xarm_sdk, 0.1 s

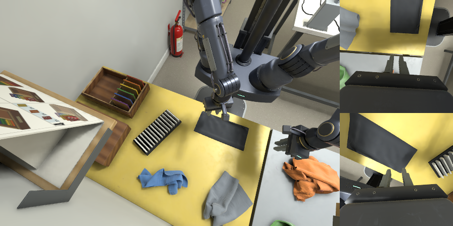R 380 -48 114, 0 0 -100, 56 -83 0, 30. L 425 243 132, 0 -18 -98, -100 1 0, 14. Base. Camera 740 -70 801, -36 -21 -91, -43 90 -4
right.set_servo_cartesian([380.0, -48.3, 113.7, 179.9, 0.2, 34.4])
right.set_gripper_position(231)
left.set_servo_cartesian([425.4, 242.9, 132.3, -179.9, -10.2, -90.3])
left.set_gripper_position(108)
base.move(0.0, 0.0, 0.0)

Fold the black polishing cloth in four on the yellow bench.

right.set_servo_cartesian([383.9, -27.9, 104.0, 179.9, 0.3, 26.3])
right.set_gripper_position(262)
left.set_servo_cartesian([425.5, 242.8, 132.2, -179.9, -10.2, -90.3])
base.move(0.1, 0.0, 0.0)
